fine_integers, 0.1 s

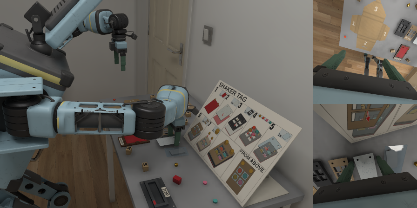R 601 -125 18, 0 0 -100, -8 -100 0, 66. L 467 243 256, 0 0 -100, 0 -100 0, 110. Base. Camera 157 -934 622, 36 83 -43, 92 -39 4
60070,-12520,1801,-31384,1324,42,6644,46740,24260,25569,31415,26,6,11000,0,0,0

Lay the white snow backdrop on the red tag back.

60057,-12508,1830,-31432,1326,-73,5344,46738,24257,25566,31415,25,4,11000,0,0,0
